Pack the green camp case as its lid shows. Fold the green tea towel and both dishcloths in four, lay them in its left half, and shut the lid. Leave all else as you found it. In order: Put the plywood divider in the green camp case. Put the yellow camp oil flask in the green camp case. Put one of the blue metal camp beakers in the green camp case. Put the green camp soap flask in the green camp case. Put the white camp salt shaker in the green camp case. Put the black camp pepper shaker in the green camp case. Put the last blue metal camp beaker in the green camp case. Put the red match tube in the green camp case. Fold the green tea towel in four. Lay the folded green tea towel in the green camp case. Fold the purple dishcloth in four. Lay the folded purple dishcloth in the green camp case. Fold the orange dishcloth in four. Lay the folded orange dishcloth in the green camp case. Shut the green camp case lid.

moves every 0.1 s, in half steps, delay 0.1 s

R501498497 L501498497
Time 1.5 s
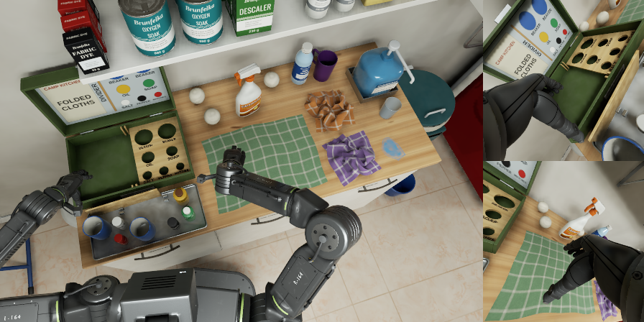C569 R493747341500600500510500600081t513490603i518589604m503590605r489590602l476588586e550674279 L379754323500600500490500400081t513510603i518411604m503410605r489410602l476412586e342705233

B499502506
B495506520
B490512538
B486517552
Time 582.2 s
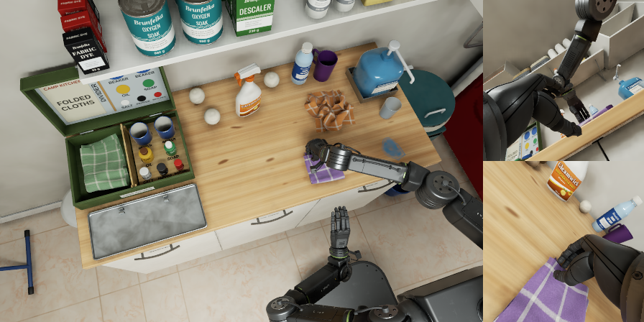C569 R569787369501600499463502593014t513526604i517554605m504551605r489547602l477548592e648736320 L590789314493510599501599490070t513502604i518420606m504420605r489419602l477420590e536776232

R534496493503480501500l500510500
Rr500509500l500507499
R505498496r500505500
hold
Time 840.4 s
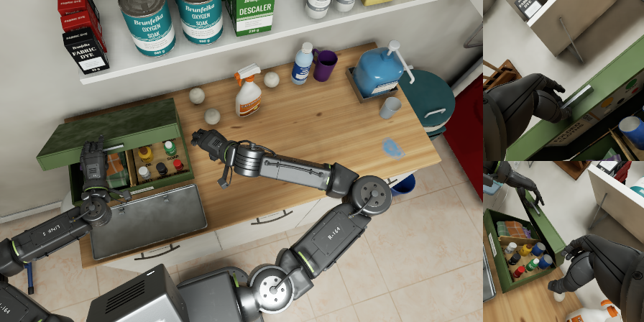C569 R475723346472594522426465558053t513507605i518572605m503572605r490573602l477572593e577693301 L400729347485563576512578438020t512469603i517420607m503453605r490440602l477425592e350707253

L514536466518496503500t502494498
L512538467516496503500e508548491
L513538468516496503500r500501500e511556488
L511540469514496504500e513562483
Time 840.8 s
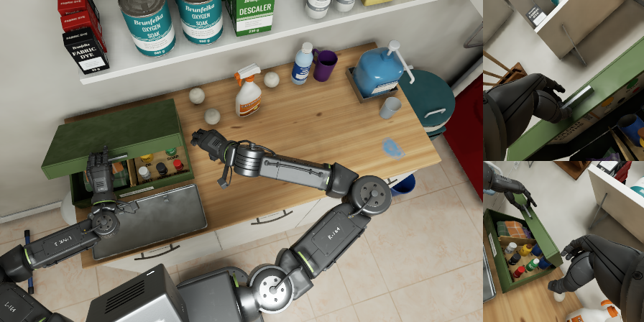C569 R475723346473594522426465558053t513507605i518572605m503572605r490573602l477572593e577693301 L402736342482554582512584447021t512470603i517420607m503453605r490439602l477425592e351715252

L512540471514496504500e515564480
L510540472511494503500r500499500e517562480
L510542473511494503500e518560477
L509540476t502493498e520556477
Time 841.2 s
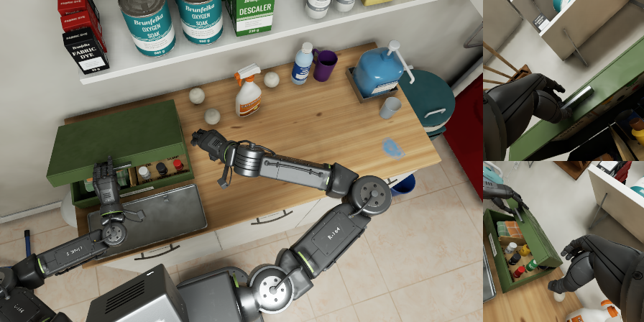C569 R475723346473594522426465558053t513507605i518572605m503572605r490573602l477572593e577693301 L403743337479547585511588454021t512470603i517420607m503453605r490439602l477425592e353725248

L510540478507496502500r500501500e519554475
L508538479504496501500e519550475
L506538481504496501500e522548476
L507536483504496501500r500499500e520542477
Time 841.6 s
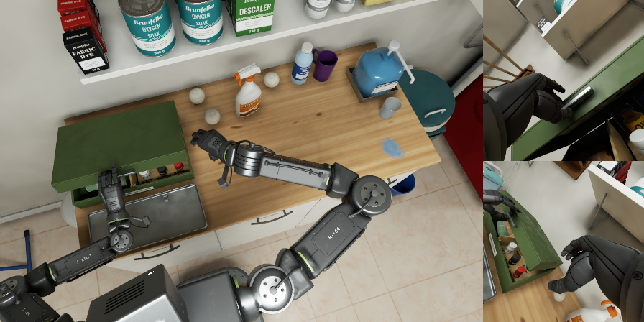C569 R475723346473594522426465558053t513507605i518572605m503572605r490573602l477572593e577693301 L405750333476544587512590458021t512470604i517420607m503453605r490440602l477425592e356735244

L506536485505498503500t502492498e518536479
L506532485e515530482
L504530488504500501500r500501500e513526483
L503526491e512522486
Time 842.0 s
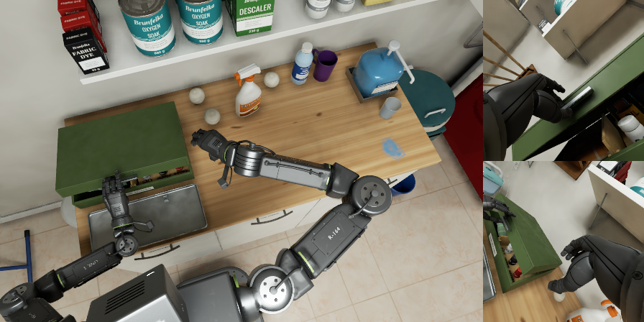C569 R475723346473594522426465558053t513507605i518572605m503572605r490573602l477572593e577693301 L405756331475541588511591460021t512471604i517420607m503454604r490439602l477425592e359741240

L503522491e512520486
L504516492503500501500r500499500e511516488
L503510495
Lt503491497
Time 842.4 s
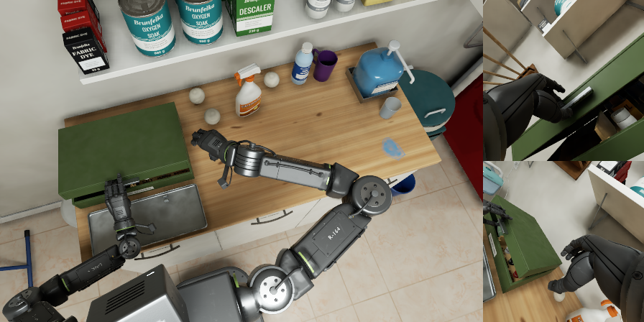C569 R475723346473594522426465558053t513507605i518572605m503572605r490573602l477572593e577693301 L406760330475540588511592462022t512471604i517420607m503454604r490439602l477425592e361745237

Lm501505498r500501500
hold
Lt502491497
L501500497r500499500
L503504497
L503508497502498499500e510516492
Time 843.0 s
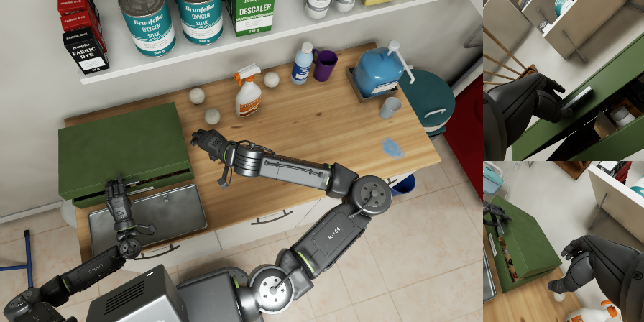C569 R475723346473594522426465558053t513507605i518572605m503572605r490573602l477572593e577693301 L406761330475539588511592462021t512471604i517420607m504454605r490440602l477425592e362746237

L503510495e513520489
L503512495500498500500e515520487
L503510495500498500500e513518489
L503512497e513516489
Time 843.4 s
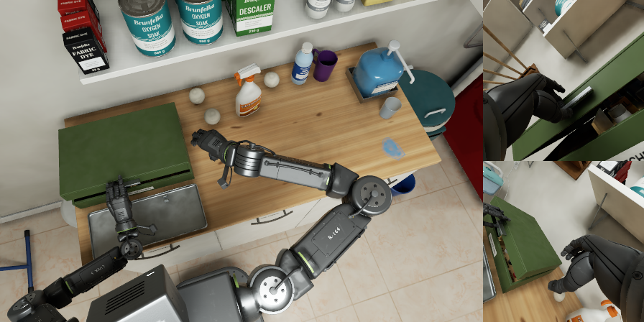C569 R475723346473594522426465558053t513507605i518572605m503572605r490573602l477572593e577693301 L406763330474539588511592463021t512471604i517420607m504453605r490439602l477425592e363748235

L503512495500498500500e515518489
L503512495e515516489
L503512495500498500500e515516489
L503510497500498500500e516516491
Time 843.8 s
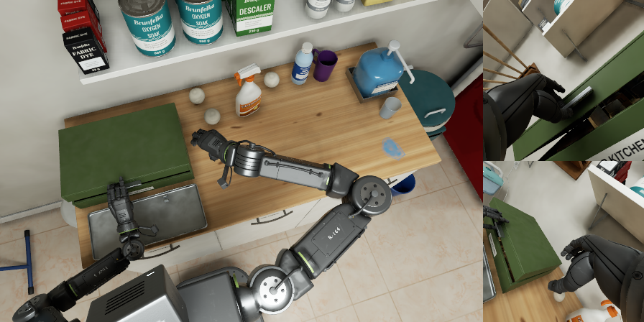C569 R475723346473594522426465558053t513507605i518572605m503572605r490573602l477572593e577693301 L406765329473539588511592463022t513471604i517420607m504453605r490439602l477425592e366751232

L503512497e516516491
L503512497499498498500e516516491
L503510497e513514489
L503510497e513512489
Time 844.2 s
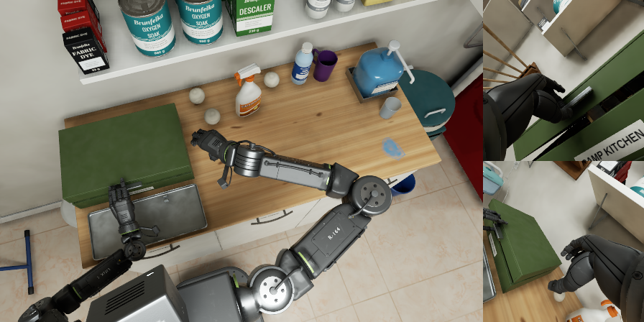C569 R475723346473594522426465558053t513507605i518572605m503572605r490573602l477572593e577693302 L406767329472539588512592463022t512471604i517420607m504454604r490439602l477425592e368754230

L503508497e513512489
L503508497t504490497m500504498r500501500e511510490
L501508497
L501506497500500500500
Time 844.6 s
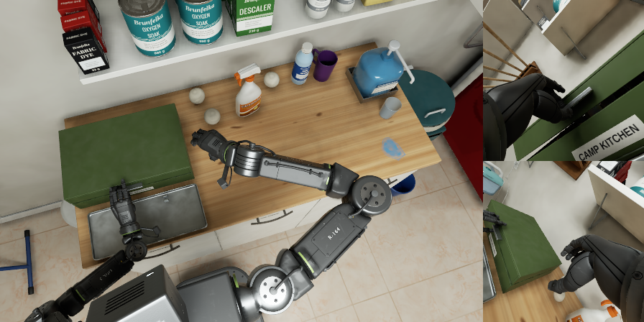C569 R475723346473594522426465558053t513507605i518572605m503572605r490573602l477572593e577693302 L406769329472539588512592463022t512471604i517420607m504453605r490439602l477425592e370756228

L501506497
L501506497t503490497r500499500
L501506497
L501504497
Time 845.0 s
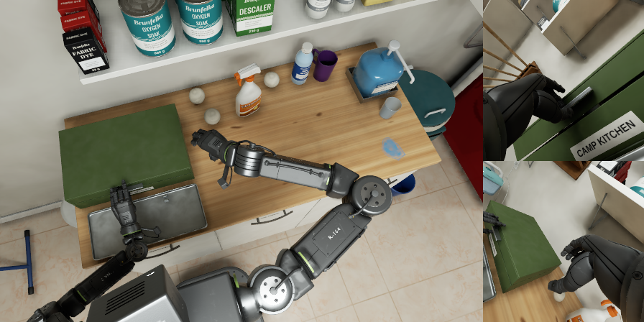C569 R475723346472594522426465558053t513507605i518572605m503572605r490573602l477572593e577693302 L406771328471539588512592463022t513471604i517420607m504453604r490440602l477425592e371756228

L501504497
L501504497
L501504497
L501504497
